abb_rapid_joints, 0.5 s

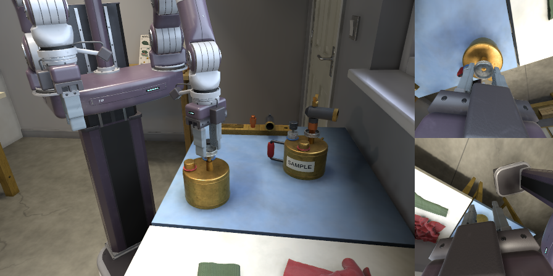R joints 4 -4 28 115 0 40 89, 353 -212 273, 0 0 -100, -100 6 0, 38. L joints -18 40 10 97 0 33 28, 461 57 157, -1 0 -100, 18 -98 0, 43. Torso joints 788. Base. Camera 997 -320 486, -74 52 -42, 59 80 -5
T_ROB_R: MoveAbsJ [4.3,-3.6,28.2,114.7,-0.3,40.4,89.2], vmax, fine, tool0;
T_ROB_R: g_MoveTo 38.3;
T_ROB_L: MoveAbsJ [-18.1,39.7,10.2,97.0,0.3,33.4,28.2], vmax, fine, tool0;
T_ROB_L: g_MoveTo 42.6;
Set_torso [787.6];
Set_base [0.0,0.0,0.0];

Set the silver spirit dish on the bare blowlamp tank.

T_ROB_R: MoveAbsJ [4.3,-3.7,28.2,114.7,-0.3,40.4,89.2], vmax, fine, tool0;
T_ROB_L: MoveAbsJ [-18.1,40.6,10.7,96.6,0.3,32.4,28.1], vmax, fine, tool0;
T_ROB_L: g_MoveTo 32.8;
Set_base [-0.1,0.0,0.0];
